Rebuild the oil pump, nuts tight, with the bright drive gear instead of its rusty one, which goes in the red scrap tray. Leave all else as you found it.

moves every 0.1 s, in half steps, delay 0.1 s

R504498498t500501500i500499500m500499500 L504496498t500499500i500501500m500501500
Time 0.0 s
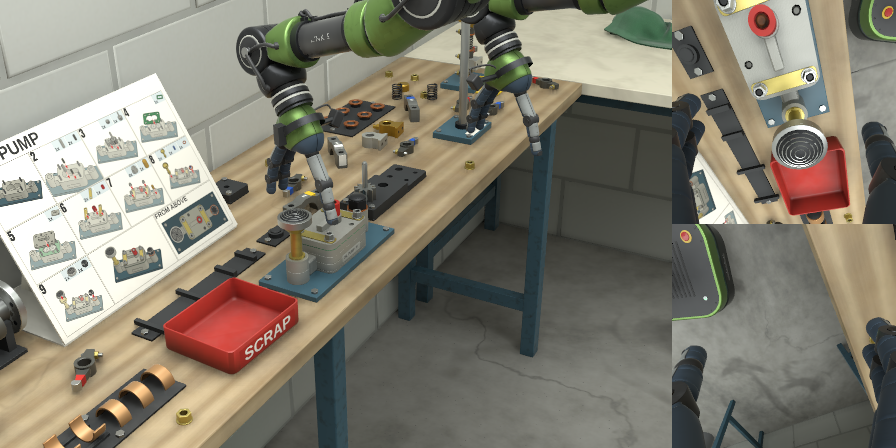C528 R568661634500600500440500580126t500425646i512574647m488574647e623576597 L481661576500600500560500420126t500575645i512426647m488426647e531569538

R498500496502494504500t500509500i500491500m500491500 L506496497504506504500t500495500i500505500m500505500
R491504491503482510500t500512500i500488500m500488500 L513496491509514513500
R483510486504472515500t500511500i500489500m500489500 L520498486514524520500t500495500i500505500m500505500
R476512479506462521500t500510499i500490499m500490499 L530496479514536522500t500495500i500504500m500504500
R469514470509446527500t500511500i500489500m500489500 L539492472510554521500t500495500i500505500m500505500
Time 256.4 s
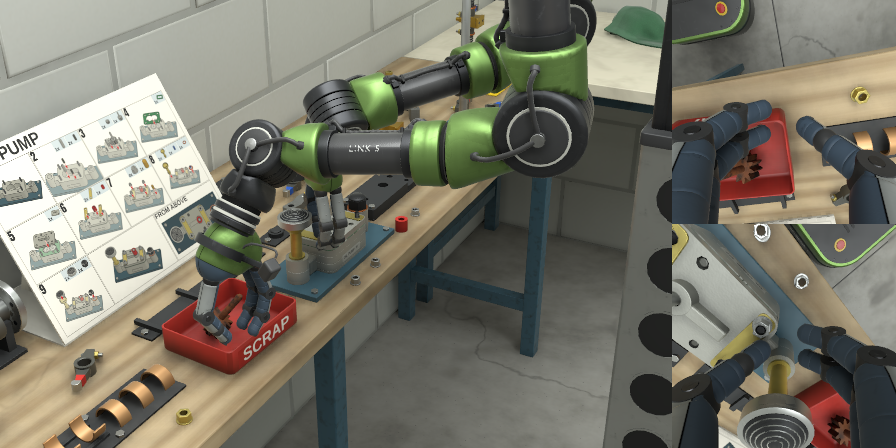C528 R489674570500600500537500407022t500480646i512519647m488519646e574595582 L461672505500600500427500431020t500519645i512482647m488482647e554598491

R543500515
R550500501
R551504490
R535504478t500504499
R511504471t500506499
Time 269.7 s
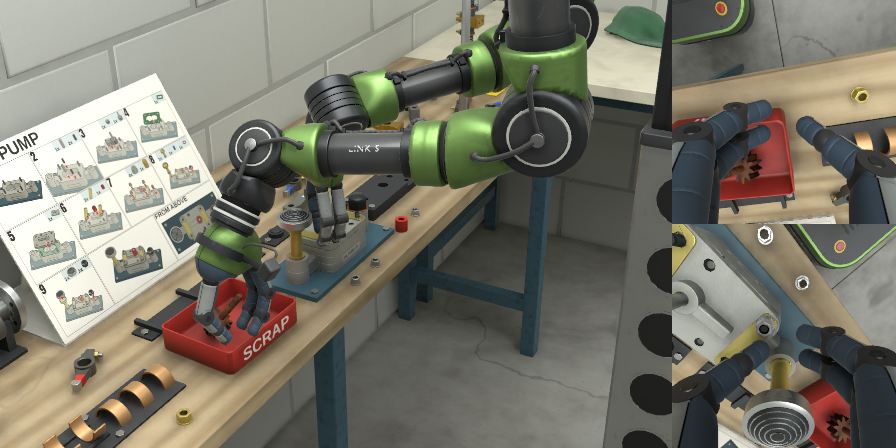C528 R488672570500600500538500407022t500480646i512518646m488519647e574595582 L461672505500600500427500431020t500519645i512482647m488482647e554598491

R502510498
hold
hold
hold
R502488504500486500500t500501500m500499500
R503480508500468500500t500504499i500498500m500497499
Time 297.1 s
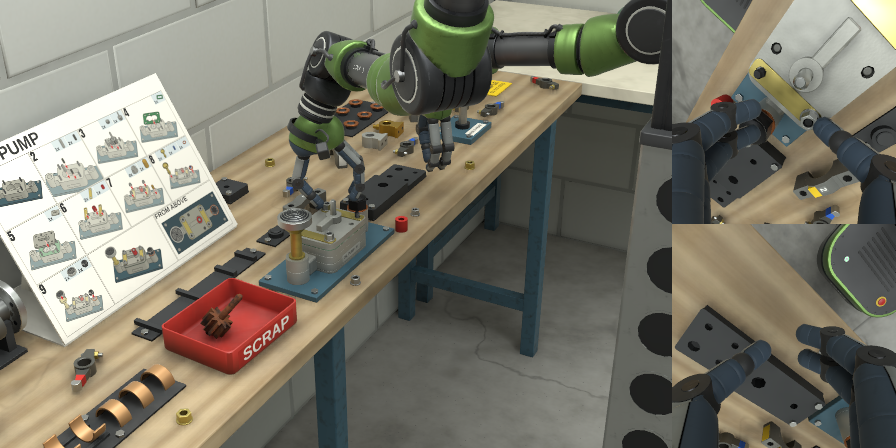C528 R537675643500600500530500404021t500481645i512518646m488519647e613597580 L495672603526597501404526493044t500534646i512473646m488473646e529593526

L526500483t500493499
L512500463t500493499
L495502451t500495499
L477500453
L469502466
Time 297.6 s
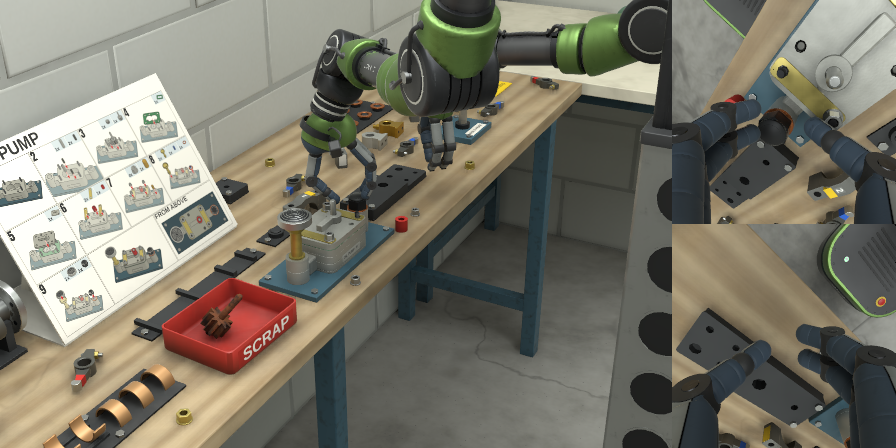C528 R538675643500600500529500404021t500481645i512518646m488519647e613597580 L499672602526597502404526494034t500524645i512473646m488473646e531594523

L469500489t500505501
L477498512t500508502
L493498531t500509502
L503500543t500508502
L509500549t500509502
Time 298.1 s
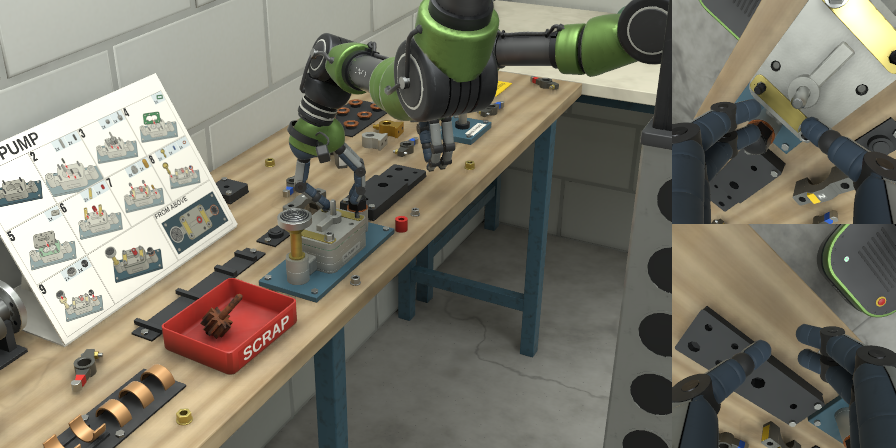C528 R538675642500600500530500404021t500481645i512518646m488519647e613597580 L494672599526597500404526493034t500524645i512473646m488473646e529593524

L509502545t500506501
Lt500504501
L507502511t500501500
Lt500497500
hold
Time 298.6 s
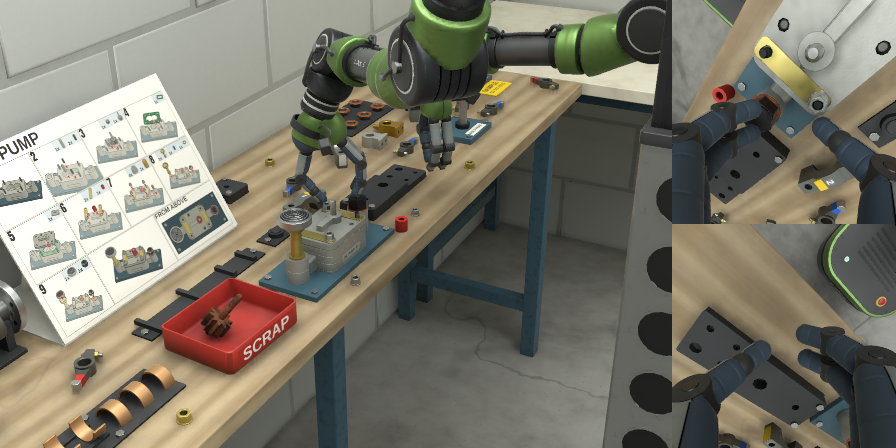C528 R538675643500600500529500404021t500481645i512518646m488519647e613597580 L495673607526597501404526494042t500532646i512473646m488473646e528592529

Lt500496499
hold
hold
hold
L498498500
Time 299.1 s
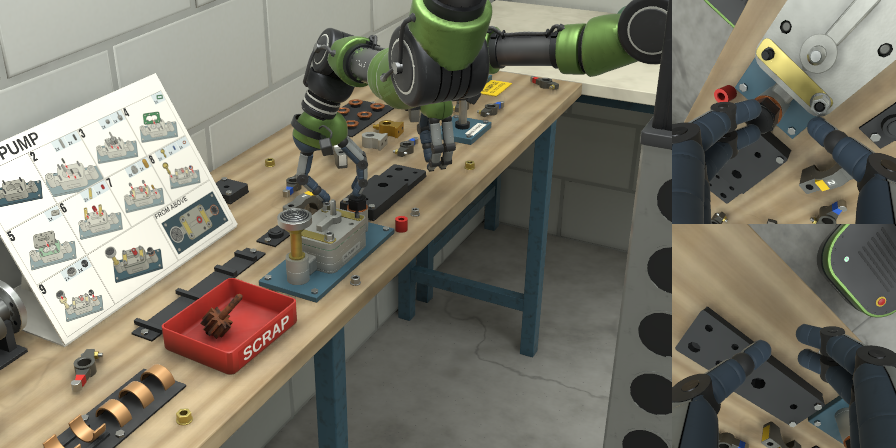C528 R538675643500600500529500404021t500481645i512518646m488519647e613597580 L495673606526597501404526494038t500528645i512473646m488473646e528592529

hold
hold
L500500498
hold
hold
